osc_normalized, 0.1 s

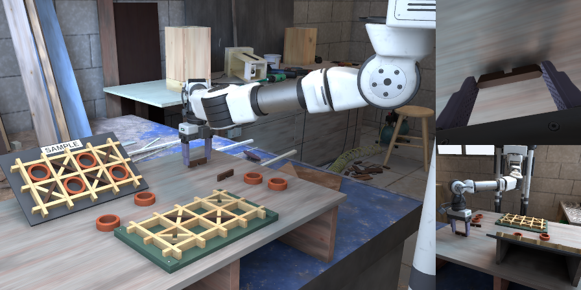R 835 -256 28, 0 0 -100, -32 -95 0, 76. Base. Camera 91 888 515, 48 -82 -31, -86 -51 1

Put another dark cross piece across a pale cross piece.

[-0.057, 0.067, 0.073, 0.001, 0.001, 0.055, -0.20, 0.000, 0.000, 0.000]
